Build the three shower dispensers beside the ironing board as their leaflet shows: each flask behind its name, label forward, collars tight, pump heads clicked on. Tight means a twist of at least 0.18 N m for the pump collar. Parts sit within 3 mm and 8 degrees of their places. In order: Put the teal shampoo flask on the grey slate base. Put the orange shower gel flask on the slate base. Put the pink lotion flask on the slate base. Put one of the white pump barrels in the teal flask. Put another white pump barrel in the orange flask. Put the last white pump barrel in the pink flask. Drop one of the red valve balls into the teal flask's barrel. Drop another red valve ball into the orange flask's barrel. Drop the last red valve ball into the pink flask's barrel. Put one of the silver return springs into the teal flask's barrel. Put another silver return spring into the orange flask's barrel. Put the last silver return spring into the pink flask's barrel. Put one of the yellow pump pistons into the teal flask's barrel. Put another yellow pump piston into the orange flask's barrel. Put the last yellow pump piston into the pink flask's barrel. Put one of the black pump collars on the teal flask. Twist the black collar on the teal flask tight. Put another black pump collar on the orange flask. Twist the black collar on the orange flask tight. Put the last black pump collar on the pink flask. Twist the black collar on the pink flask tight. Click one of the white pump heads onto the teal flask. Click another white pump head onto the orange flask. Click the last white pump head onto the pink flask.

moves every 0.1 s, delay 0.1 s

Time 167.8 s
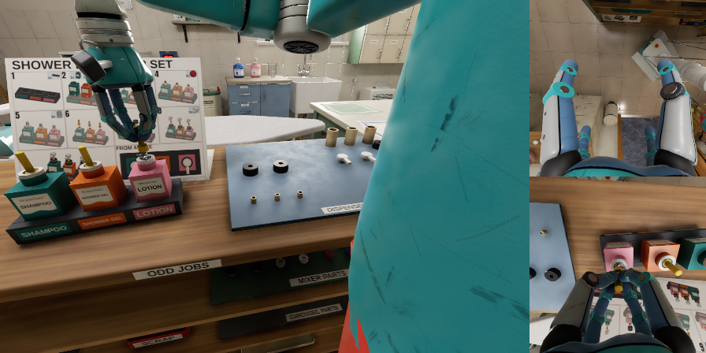C531 R447531335500600500414500551005t500491623i510500623m500510623r491500623e517488352 L387490213501600500553500585126t500573623i573500623m500427623r427500623e396459145 E442531

R500502500i490498495r509498495
R501504500i490498495r509498495
R501506500i490498495r509498496
R501498500i490498495r509498496
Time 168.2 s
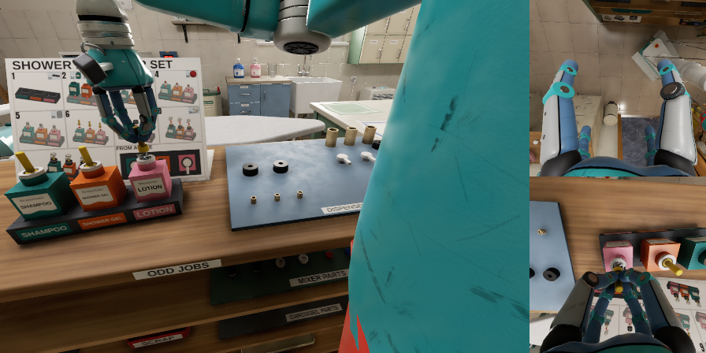C531 R446532336499600500414499551005t500491623i510500623m500510623r492500623e517489352 L387490213501600500553500585126t500573623i573500623m500427623r427500623e396460146 E442531

Ri490498495r509498496
Ri490498495r509498495
Ri490498495r509498495
Ri490498495r509498495
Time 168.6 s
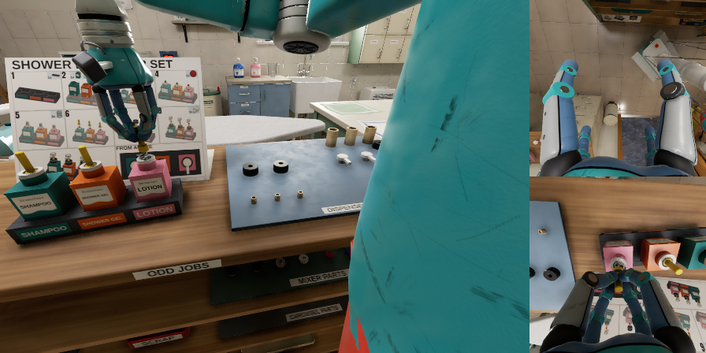C531 R447532335500600500414500551006t500491623i510500623m500510623r491500623e517488352 L387490213501600500553500585126t500573623i573500623m500427623r427500623e396459145 E442531

R501499499i490498495r509498495
Ri490498495r509498495
R501498499i490498495r509498495
R501497499i490498495r509498495
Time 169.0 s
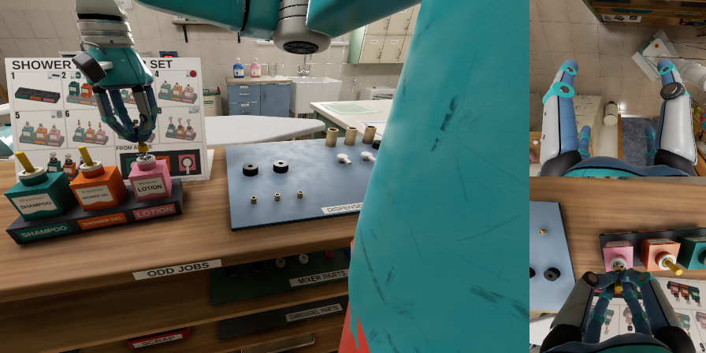C531 R447532335500600500414500551006t500491623i510500623m500510623r491500623e517488352 L387490213501600500553500585126t500573623i573500623m500427623r427500623e396459145 E442531

Ri490498495r509498495
R501498500i490498495r509498495
Ri490498495r509498495
Ri490498496r509498496
